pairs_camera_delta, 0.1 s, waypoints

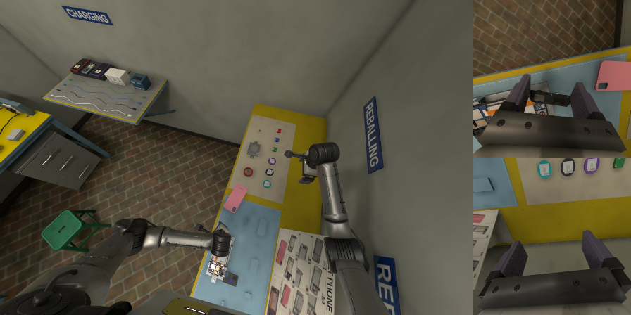R 300 59 705, -1 43 90, 19 -89 42, 94. L -98 369 788, -21 17 96, 61 -75 27, 68. Base. Camera 1799, 0 -44 -90

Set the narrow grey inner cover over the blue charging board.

R: position x=+0 y=+0 z=+0 | L: position x=+8 y=+0 z=-10 rotation rx=-5.4 ry=-6.0 rz=-26.2 grip=-3 | base forward=+1 left=+0 turn_left=+0.0
